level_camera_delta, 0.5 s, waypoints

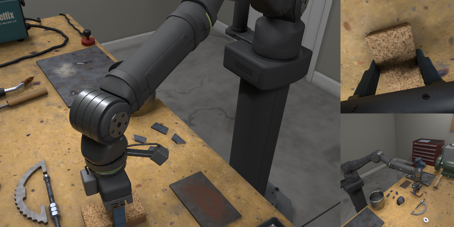R -106 539 433, 0 100 0, 41 0 -91, 61. Camera 561, 0 59 81, 100 0 0

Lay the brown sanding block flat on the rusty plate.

R520450500500515500490
